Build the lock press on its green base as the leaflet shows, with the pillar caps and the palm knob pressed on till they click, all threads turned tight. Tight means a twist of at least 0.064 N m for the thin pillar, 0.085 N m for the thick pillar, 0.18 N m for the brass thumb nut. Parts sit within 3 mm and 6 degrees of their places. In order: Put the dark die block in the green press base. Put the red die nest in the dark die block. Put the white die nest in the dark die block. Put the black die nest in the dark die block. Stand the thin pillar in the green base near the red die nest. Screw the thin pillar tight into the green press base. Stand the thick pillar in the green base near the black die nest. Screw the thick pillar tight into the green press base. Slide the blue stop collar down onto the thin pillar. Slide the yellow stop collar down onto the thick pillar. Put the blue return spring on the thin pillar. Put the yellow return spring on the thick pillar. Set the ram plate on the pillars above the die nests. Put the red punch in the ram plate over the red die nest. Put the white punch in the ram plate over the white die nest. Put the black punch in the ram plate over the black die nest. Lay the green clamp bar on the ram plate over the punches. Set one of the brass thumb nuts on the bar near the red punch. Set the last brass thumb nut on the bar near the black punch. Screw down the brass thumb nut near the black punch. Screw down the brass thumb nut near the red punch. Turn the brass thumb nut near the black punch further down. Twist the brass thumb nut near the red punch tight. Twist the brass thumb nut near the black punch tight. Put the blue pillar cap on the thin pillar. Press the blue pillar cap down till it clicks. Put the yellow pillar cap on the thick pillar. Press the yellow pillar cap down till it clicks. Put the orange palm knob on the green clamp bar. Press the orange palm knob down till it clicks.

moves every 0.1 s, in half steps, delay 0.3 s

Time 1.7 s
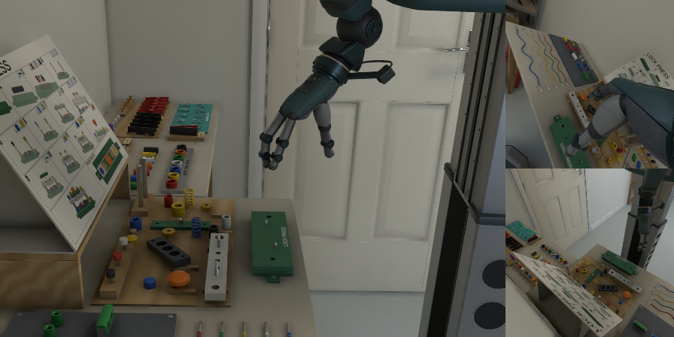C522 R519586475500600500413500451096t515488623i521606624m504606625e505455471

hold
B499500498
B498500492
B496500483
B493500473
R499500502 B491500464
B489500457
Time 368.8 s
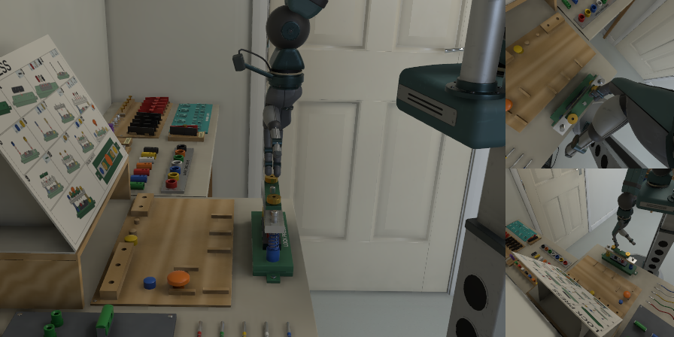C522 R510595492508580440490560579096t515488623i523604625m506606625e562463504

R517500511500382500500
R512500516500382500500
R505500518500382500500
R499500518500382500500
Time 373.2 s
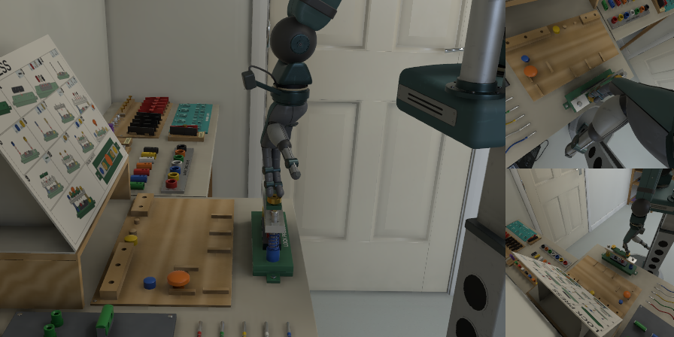C522 R512597474517580442475560576096t515487623i523604625m504602626e561465494

R472502517500618500500m501502500
R478498519499602502500m501502500
R489484509499548502500m502502500
R499474498499496502500m503502500
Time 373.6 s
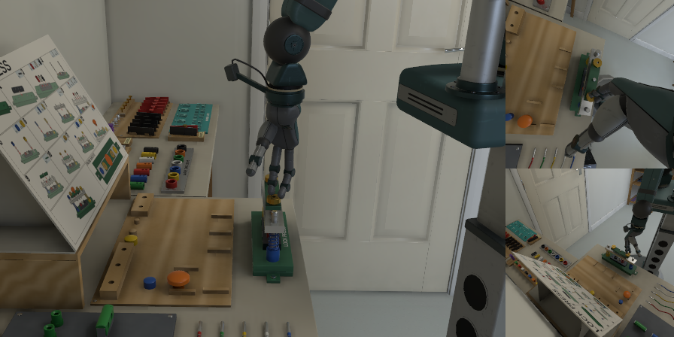C522 R503597476465580451547560565096t515488623i523604625m503604626e560466493

R504480495499482502500
hold
R500500500500498500500
hold
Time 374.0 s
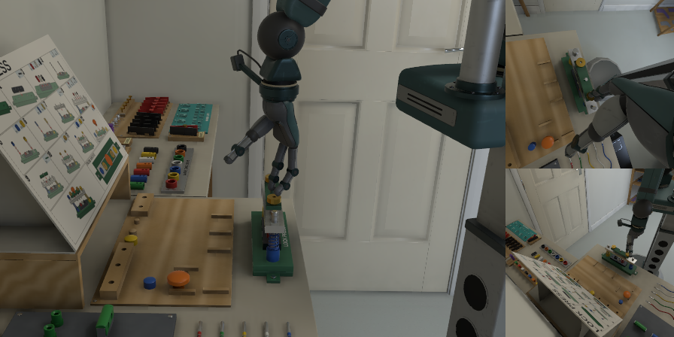C522 R499595479449580469569560541096t515488623i523604625m504606626e561465493

hold
hold
hold
hold
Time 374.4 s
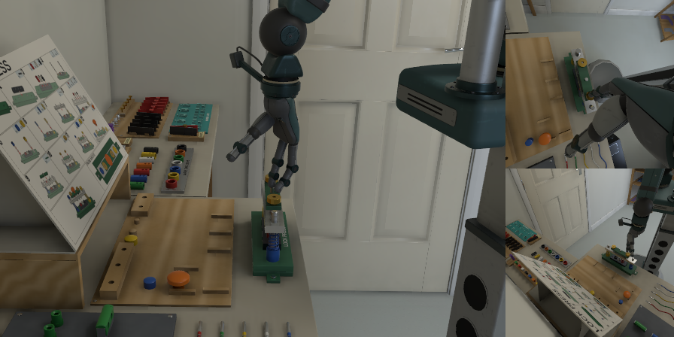C522 R500594478450580466566560545096t515488623i523604625m506607626e562465493

hold
hold
hold
hold
hold
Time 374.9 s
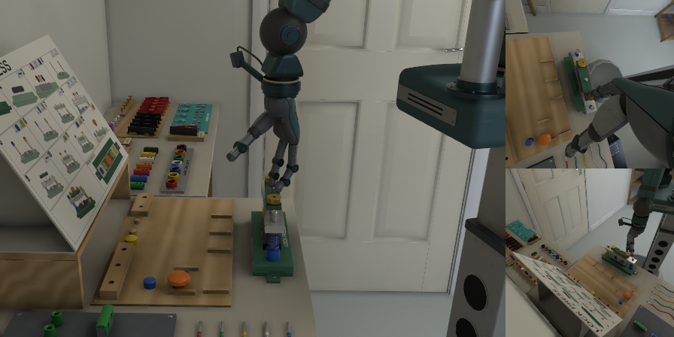C522 R500594478450580466566560545096t515488623i523604625m506607626e562465493

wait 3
Rm500496500
Ri497502499m499478496
Ri494502499m499451480
Ri493502499m500445458
Ri495502499m501462455
hold
hold
Rm500499495
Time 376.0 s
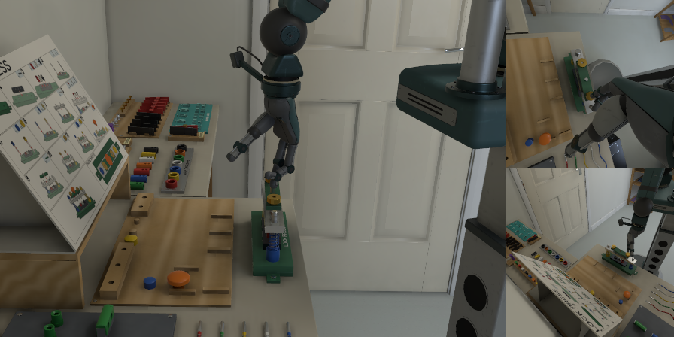C522 R500594478450580466566560545080t515488623i518605624m505559607e562465493

Rt500506501i500497501
R501500502499484504500t500517502i500488502
R502504507500466508500t500516501
R503506509500442515500t500513500i500486500
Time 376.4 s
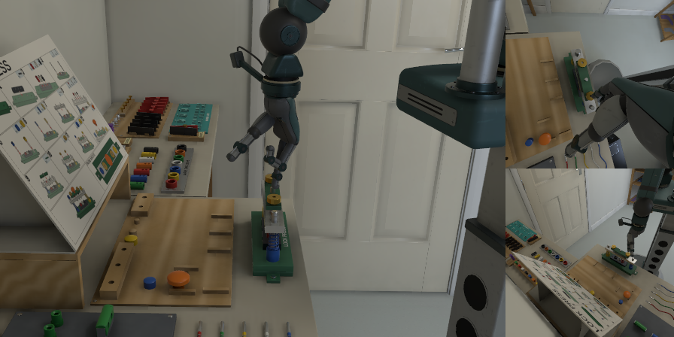C522 R500594478450580466566560545072t515488623i516606624m506544576e562465493

R505508512502424521500t500511500i500489500
R505508512505414524500t500514500i500489500
R503508511509412526500t500515500i500488500
R503506511514412525500t500511500i500489500
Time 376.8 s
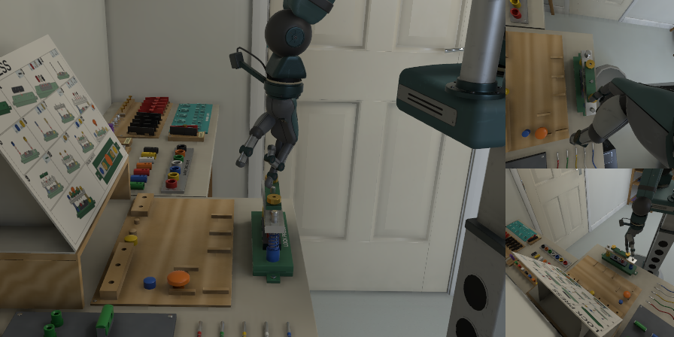C522 R500594479454578457555563555051t515503625i516594626m506544574e562464495

R503506509517412526500t500502500i500490500
R503504505522414525500t500501500i499495500
R503504503526414526500t500498500i499499500
R503504503528414527500t500504499i500496499
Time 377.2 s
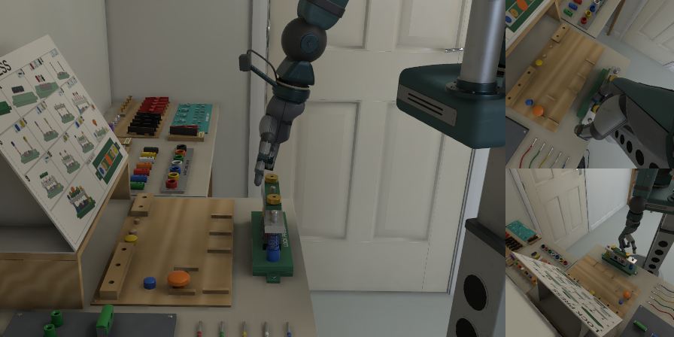C522 R502596480478574437493563577026t515520625i516578626m506544574e563463498

R506504502532416526500t500502500i500498500
R506504500534418527500t500503499i500495499
R507504496536420527500t501507499i501492499m500500497
R507504496540420526500t499500500i500501500m500500501
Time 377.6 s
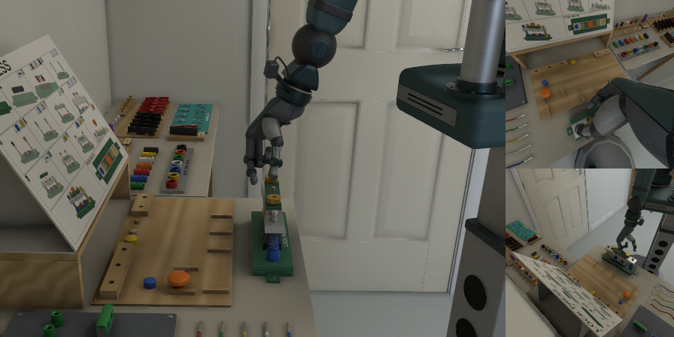C522 R503597482501583445436543564023t515520624i515573626m506544574e562463500

R510504495542420527500t500499501m500500501
R512504495544422528500
R514506494546426528500
R514508494547426531500
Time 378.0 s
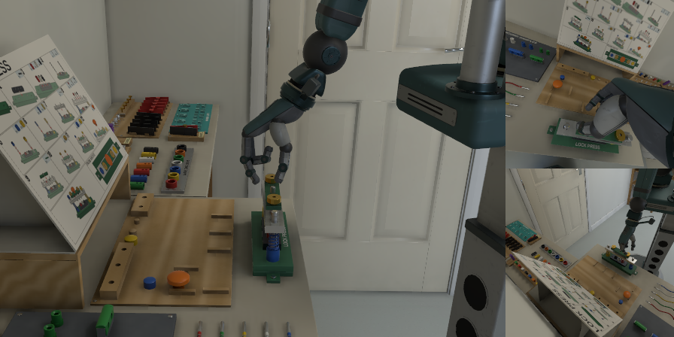C522 R505598482509596473404515523015t516525624i516567625m506544572e562463499

R516510494549428531500
R518510497552430530500
R517510499553434532500
R515510500546444528500
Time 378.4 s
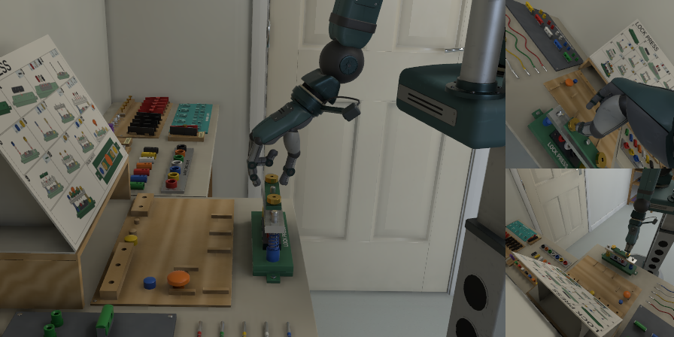C522 R507600483493599508405496469020t515523625i515572625m506544574e562464496

R511508499536460521500
R506504500521476513500
hold
hold
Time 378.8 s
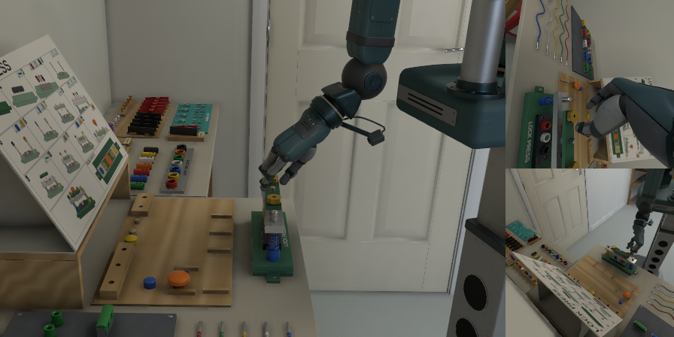C522 R509601484462587532431497428020t515523625i515572625m506544574e559467493

R500500500500500500500
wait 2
R500510500
R500524500
R500532500
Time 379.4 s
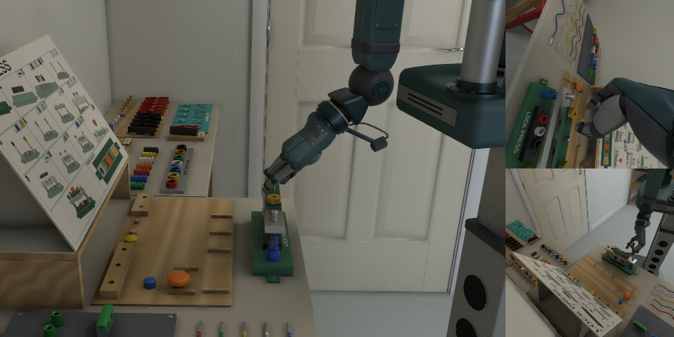C522 R509602484454581536439500421020t515523625i515572625m506544574e558469492

R500532500
R502522501
hold
hold
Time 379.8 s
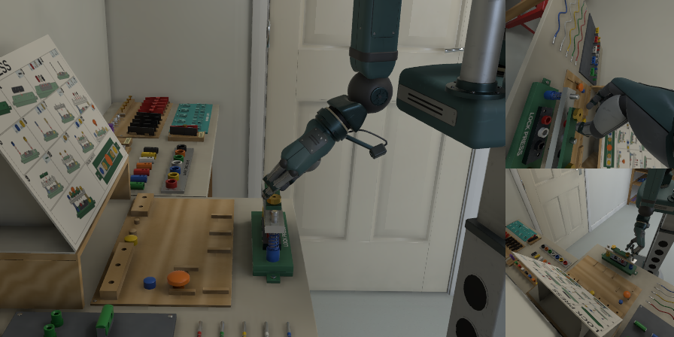C522 R509606484454581536439500421020t515523625i515572625m506544574e554473491

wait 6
Rt500506500i500496500
R498500501
Rt500506500i500495500
Rt500505500i500495500
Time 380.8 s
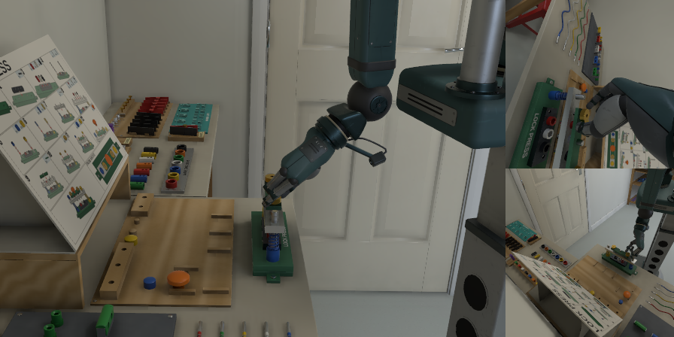C522 R509609484454581536439500421020t515523625i515572625m506544574e552475491

R500500500495506494500t500500499i500495500
R498498501491510489500t500501499i500499500
R498498501489514488500t502519494i502483495m500500498
R498498501489514488500t504536485i505468485m500500497
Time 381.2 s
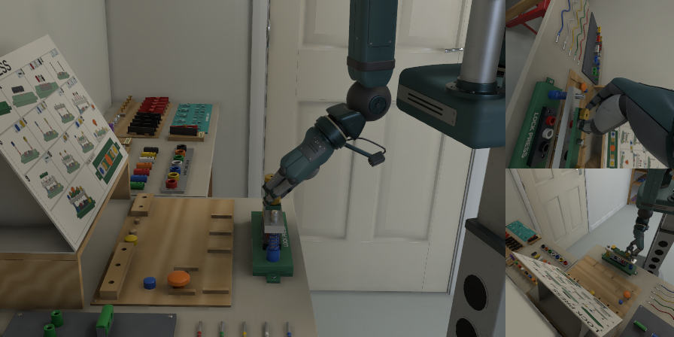C522 R509609484454581536439500421012t515528625i516567625m506544574e552475491

R498498501489514488500t505540481i507463481m500500497
R498498499489514488500t503533486i505469486m500500497
R498498499488514490500t503530488i504472488m500500497
R498498501490516491500t503524491i503478491m500500497
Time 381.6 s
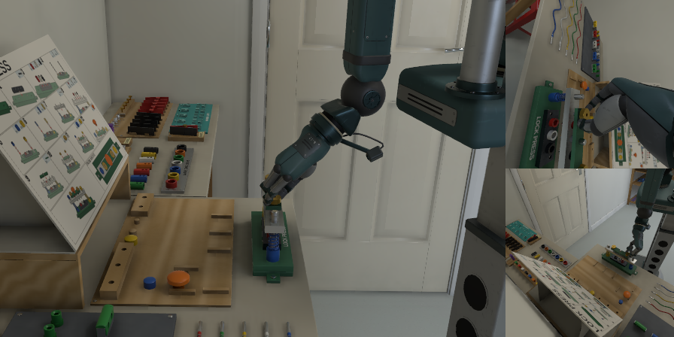C522 R509609484464587534432500427009t515530624i516565625m506544573e554473492

R498498501490516491500t504526490i503477491m500500497
R498498501490516491500m500500497
R497498503490516491500m500500497
R499498504490516493500t506531487i505473488m500500497
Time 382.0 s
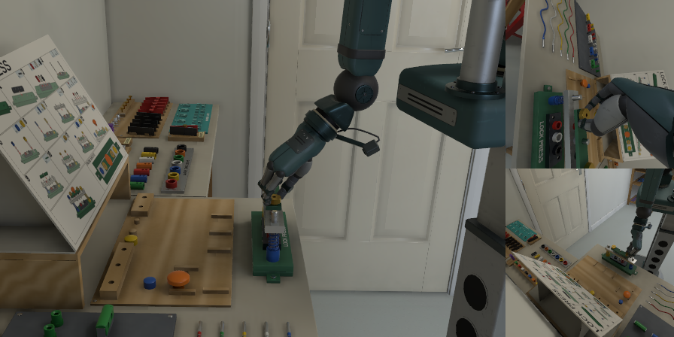C522 R509609484474592530424500435009t514530624i516564625m506544569e555472493

R499498504490516493500t508535484i506469485m500500497
R499498504490518493500t509539481i507465482m500501498
R499498504488518492500t510543477i507462478m500501498
R499498504489518495500t511544475i507460477
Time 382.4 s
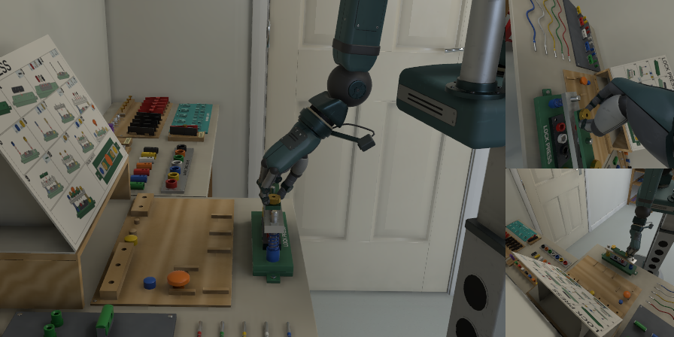C522 R509609484483595525417500444009t512530624i515564625m506544565e555471494

R499498504489518495500
R498498506489518495500i507461477
R498498506489518495500
R498498506491516495500
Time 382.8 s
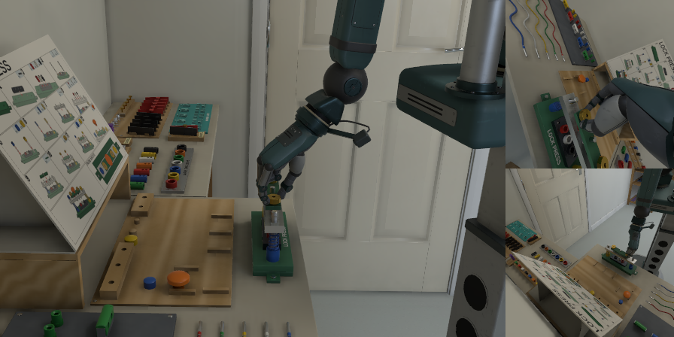C522 R509609484490598518411500454008t510531624i516563625m506545563e556470495

R501498504494510498500t515543476
R501498504498504499500
hold
Rt516543475i507461477
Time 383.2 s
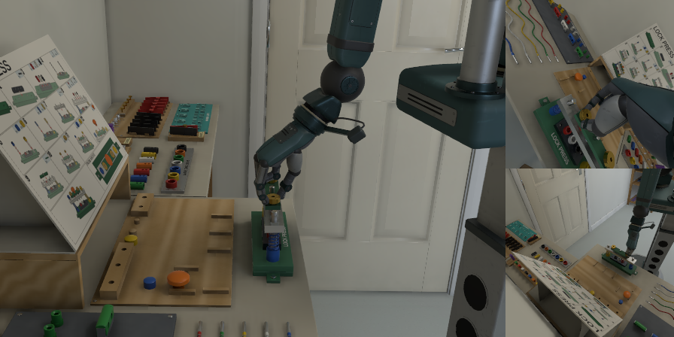C522 R508609484496599511406500465008t509532623i517563625m506545563e556470495

R501498502498502499500
R501498502496506499500
R499498504492512498500
R499498504490514497500
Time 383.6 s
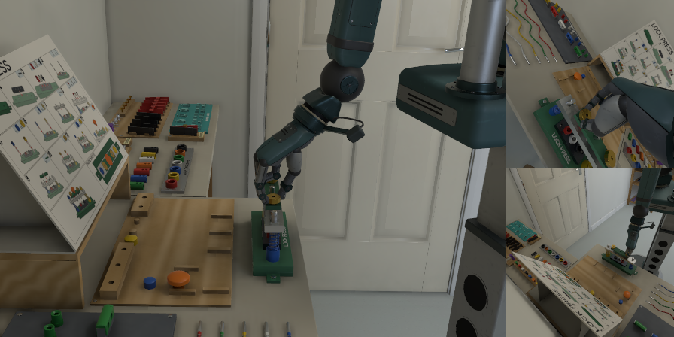C522 R508608484496599510406500467008t510531624i517563625m506545563e556470496

R501498504490514497500
R501498504490514497500
R501500504490516497500
R501498504490516497500
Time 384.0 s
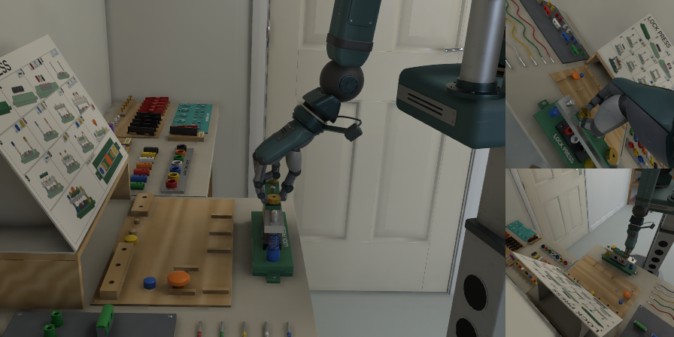C522 R508608484498600506404500473009t514531624i516563625m506545563e556470496

R501498502490514499500
hold
R499498502498504499500
hold
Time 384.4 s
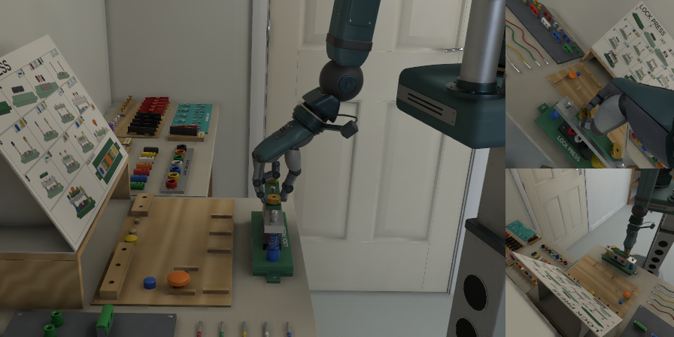C522 R509608484500600499401500484008t514531624i516564625m506545563e556470497

Rt512544475i508461478
hold
R501498502496506499500
R501500504492512500500
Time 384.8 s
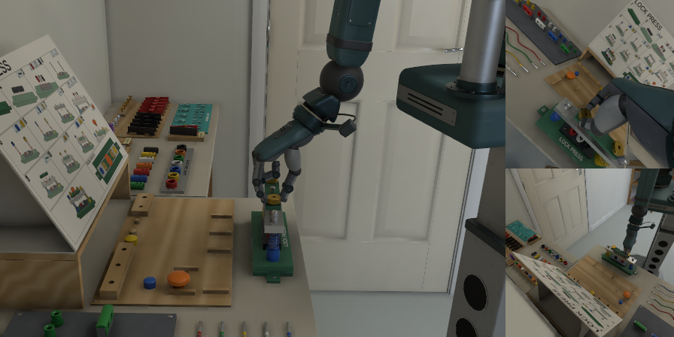C522 R509608484501600497401500487008t514531624i516564625m506545563e555470497

R501500504490514499500
R501498504490516499500
R501498504490516499500
R501500504489514501500
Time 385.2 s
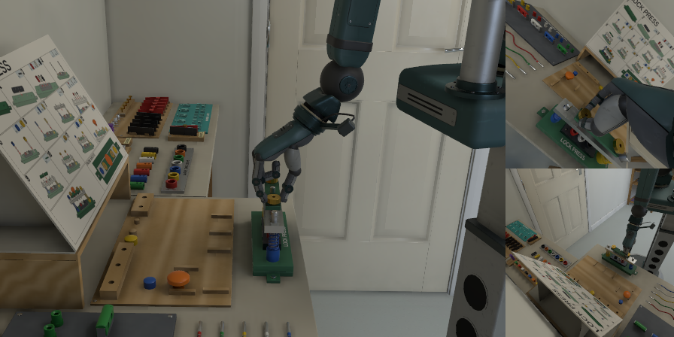C522 R509609484500600493400500492008t514531624i516564625m506545563e555470497

R501500504489514501500
R501498504490514499500
hold
R501498502498504501500
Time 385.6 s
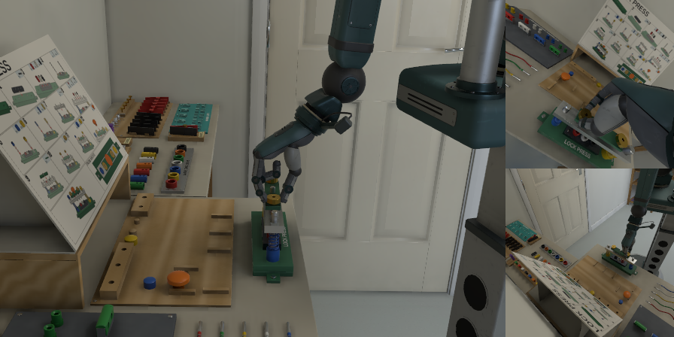C522 R509609485499599486400500503008t514531624i516564625m506545563e555470498

hold
Rt513544475
Rt511535484i506469485
Rt504513497i502489497
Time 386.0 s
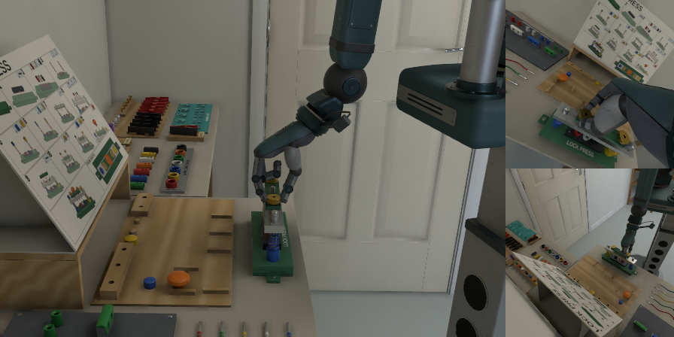C522 R509608485498598482400500508008t514531624i516564625m506545563e555471498

Rt499499500i500501500
Rt499497499i500503500
Rt500496499i500504500
Rt501491500i500508500m500499505
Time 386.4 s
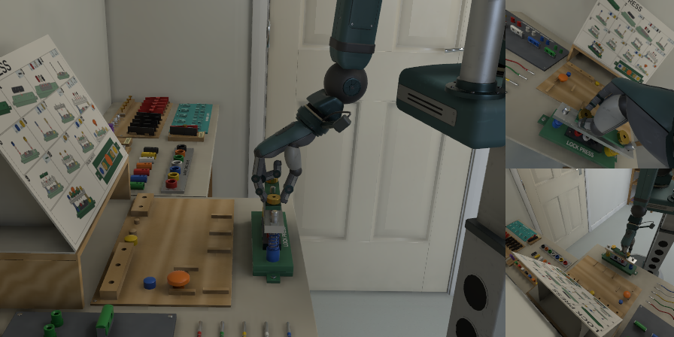C522 R509608485498598482400499508010t515530624i516565625m506545563e555471498

Rt501493500i500508500m500499506
Rt501496501i500502501m500500506
Rm500500506
Rt500501500i500497500m500500506
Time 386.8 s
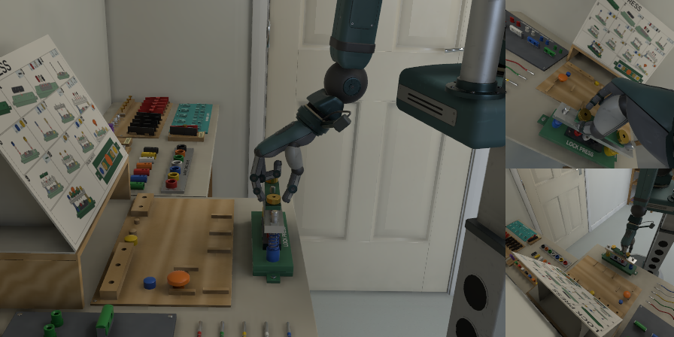C522 R509608485498598482400500508019t515524624i516571625m506544565e555471498

R500498500t500501500
R499480502502498501500
R500464506506494502500
R501466523519480506500
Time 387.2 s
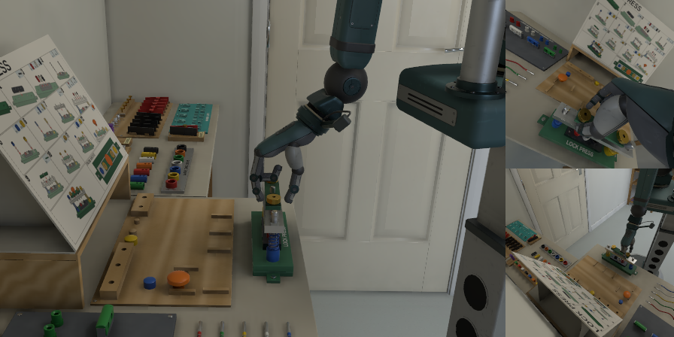C522 R509608485498598482400500508021t515522624i516571626m506544573e555471498

R503480540535464510500
R502492551546454514500
R501500552548452514500
R503502553550452513500
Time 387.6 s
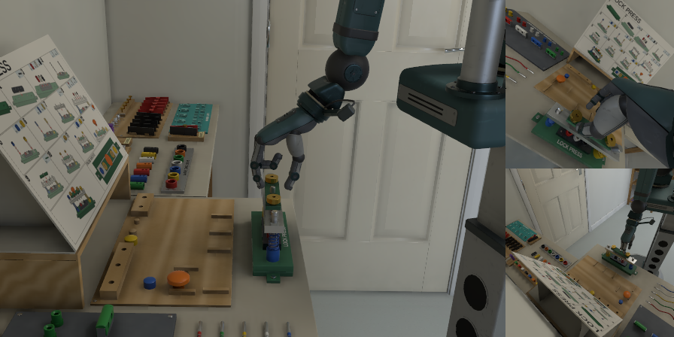C522 R509602488496600492400496498020t515522624i516571625m506544574e559466499

R503504553550454513500
R502512549545460511500
R503522538537470509500
R501530523522482504500
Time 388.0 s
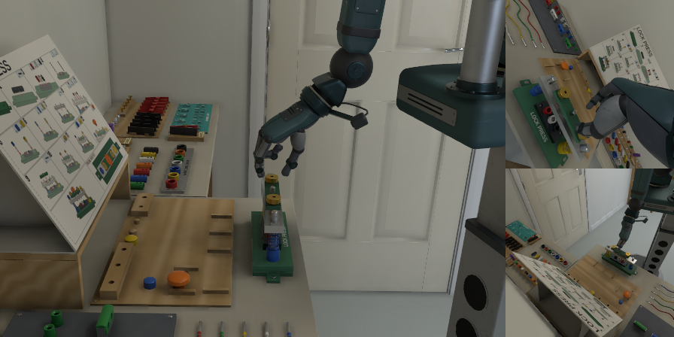C522 R509602500484596523408494461020t515522624i516571625m506544574e559466503

R501532511
R499520502
R500508500
hold
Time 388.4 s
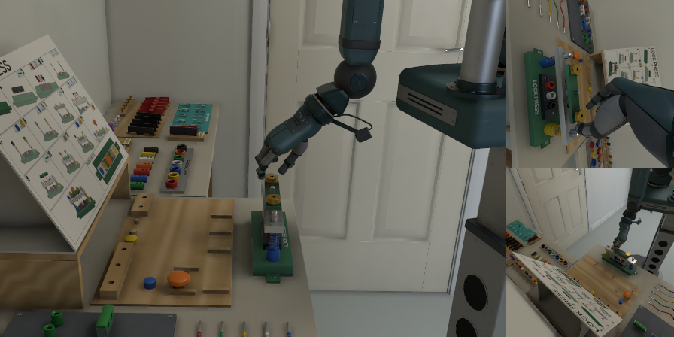C522 R509607508473588540417500444020t515522624i516571625m506544574e554470506

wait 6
Rt500504500i500496500
R501498502
Rt500504500i500496500
Rt500504500i500496500
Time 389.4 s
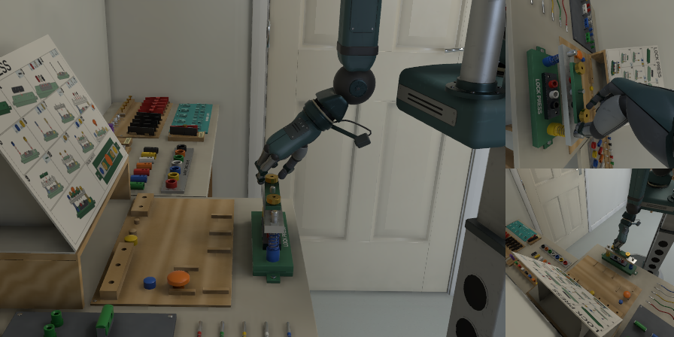C522 R509609508474588540417500444020t515522624i516571625m506544574e552473506

R498500501495506496500t500504500i500496500
R498500501490512493500t500504500i500496500
R499498502488514492500t499500500i500499500
R499498502487514494500t501517494i502483494m500500499
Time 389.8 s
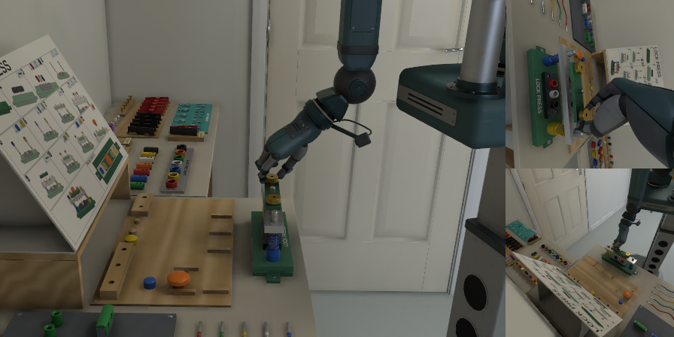C522 R509608508474588540417500445013t515527624i516567625m506544574e552472506

R498500501487516494500t504534486i505467485m500500497
R497500503487516494500t506544476i508458475
R499498504487516494500t507543477m500500497
R499498504487516494500t508544476i508459475m500500497
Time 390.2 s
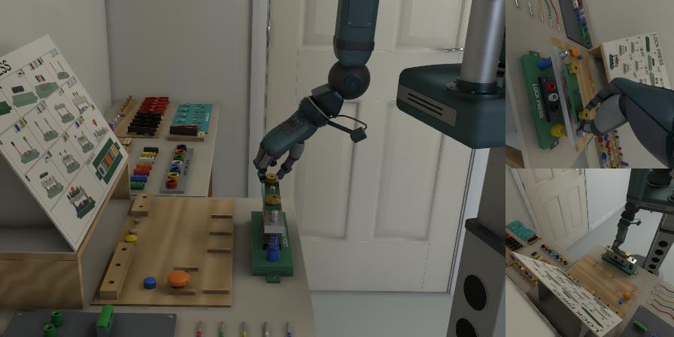C522 R509608508482592534411500454010t514529624i516564625m506544573e554471507

R499498504489516495500m500500497
R499498504488516497500m500500497
R499498504488516497500
R499498504488518497500t512543476i508459476m500500497
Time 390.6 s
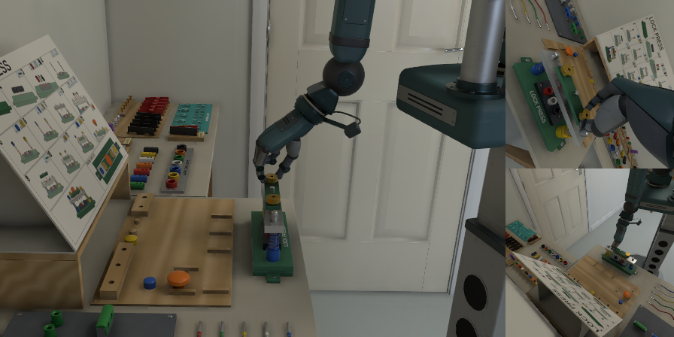C522 R508608508490596527406500465008t512531624i516563625m506544569e554470507

R500498506488518497500
R500498506488518497500
R500498506488518497500t515543476m500500497
R500498506488516497500
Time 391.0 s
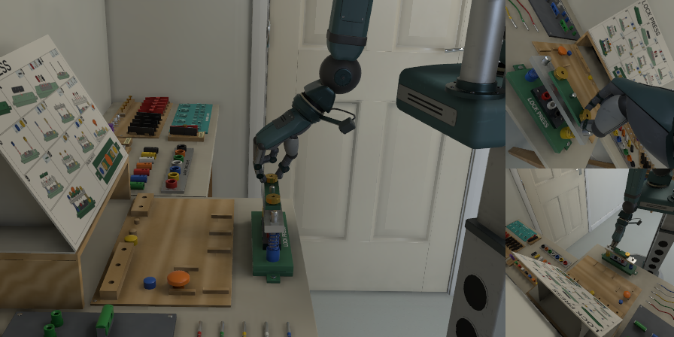C522 R508608508495598519403500476008t509531623i516563625m507544566e555470508

R501498504494510498500
R501498504498504499500
hold
R501498504500502500500t517543476i508459476m500501500
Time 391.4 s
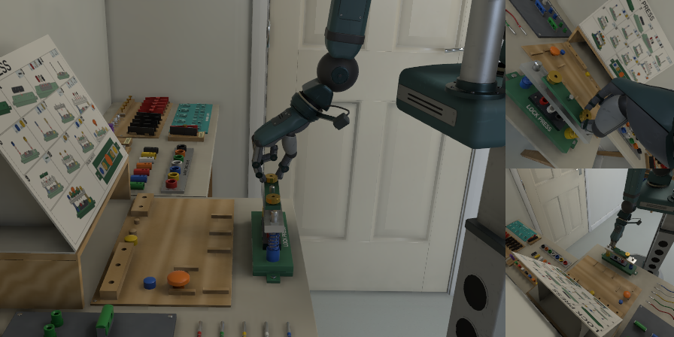C522 R508608508499599511401500487008t508531623i517563625m507544563e555469509

hold
hold
hold
Rt516544475
hold
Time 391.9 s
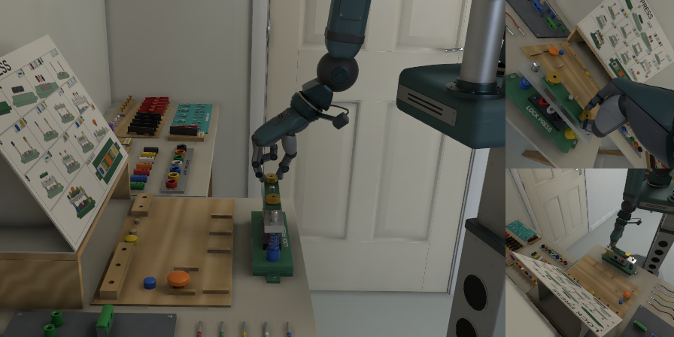C522 R508608508499599511401500488008t510531623i516563625m507545563e555469509

hold
hold
R501500504496506501500i509460477
R501500504492512500500
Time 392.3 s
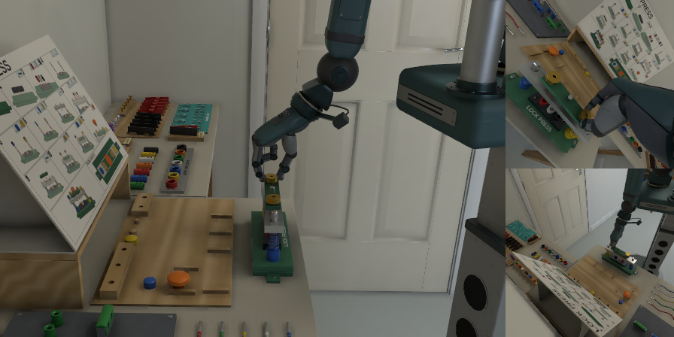C522 R508608508499599511401500488009t512530624i516563625m507545563e555469509

R501498504490516499500
R500498506490516499500
R500500506490516499500
R501500504489516501500
